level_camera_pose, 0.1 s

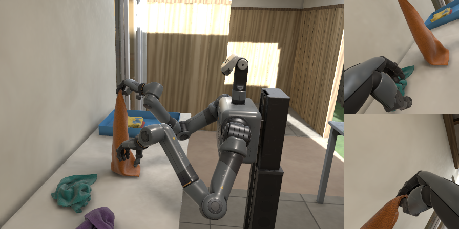R -266 381 1558, -65 64 41, -54 -77 34, 0, tips 16 50 119, 24 57 125, 6 51 123, -13 50 121. L -162 586 1179, -16 98 15, 73 22 -65, 45, tips 17 -16 124, 26 -78 125, 6 -78 124, -15 -78 121. Base. Camera 1605, 1 30 95, 100 -3 0
R433595639435564541446423534000t500500500i500500500m500500500r500500500 L459647545484598515573522435045t500500500i500500500m500500500r500500500 B500500500

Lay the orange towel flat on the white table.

R428600640433564538445423532000t505520489i498480491m500495497 L460647546485598514573521435046t500501500
